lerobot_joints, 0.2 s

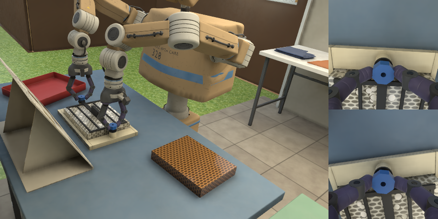R joints 122 14 -127 100 -57 24 10, 409 -177 64, 0 0 -100, -96 30 0, 22, tips 0 -20 146, 0 19 146. L joints 112 -2 -115 74 -71 26 -15, 438 85 65, 0 0 -100, 100 -2 0, 22, tips 0 20 145, 0 -19 146. Torso joints 449. Base. Camera 937 779 570, -66 -60 -45, -71 70 9
{"right_j1.pos": 122.4, "right_j2.pos": 14.1, "right_j3.pos": -127.1, "right_j4.pos": 99.8, "right_j5.pos": -56.8, "right_j6.pos": 23.9, "right_j7.pos": 10.4, "right_grip.pos": 17, "right_thumb_x.pos": 0.0, "right_thumb_y.pos": -19.7, "right_thumb_z.pos": 145.6, "right_index_x.pos": 0.0, "right_index_y.pos": 18.9, "right_index_z.pos": 145.8, "left_j1.pos": 112.4, "left_j2.pos": -1.7, "left_j3.pos": -114.9, "left_j4.pos": 74.3, "left_j5.pos": -70.7, "left_j6.pos": 26.0, "left_j7.pos": -14.9, "left_grip.pos": 18, "left_thumb_x.pos": 0.0, "left_thumb_y.pos": 20.1, "left_thumb_z.pos": 145.3, "left_index_x.pos": 0.0, "left_index_y.pos": -19.0, "left_index_z.pos": 145.8, "t1.pos": 449.0, "forward.pos": 0.0, "left.pos": 0.0, "turn_left.pos": 0.0}

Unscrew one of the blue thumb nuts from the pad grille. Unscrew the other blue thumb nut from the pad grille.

{"right_j1.pos": 122.2, "right_j2.pos": 14.2, "right_j3.pos": -127.1, "right_j4.pos": 99.6, "right_j5.pos": -56.7, "right_j6.pos": 23.9, "right_j7.pos": -19.3, "right_grip.pos": 6, "right_thumb_x.pos": 0.0, "right_thumb_y.pos": -5.5, "right_thumb_z.pos": 139.8, "right_index_x.pos": 0.0, "right_index_y.pos": -3.3, "right_index_z.pos": 136.5, "left_j1.pos": 111.4, "left_j2.pos": -1.6, "left_j3.pos": -113.6, "left_j4.pos": 73.1, "left_j5.pos": -72.5, "left_j6.pos": 25.1, "left_j7.pos": 13.2, "left_grip.pos": 6, "left_thumb_x.pos": 0.0, "left_thumb_y.pos": 6.0, "left_thumb_z.pos": 139.5, "left_index_x.pos": 0.0, "left_index_y.pos": 2.8, "left_index_z.pos": 136.7, "t1.pos": 450.3, "forward.pos": 0.1, "left.pos": -0.1, "turn_left.pos": 0.0}
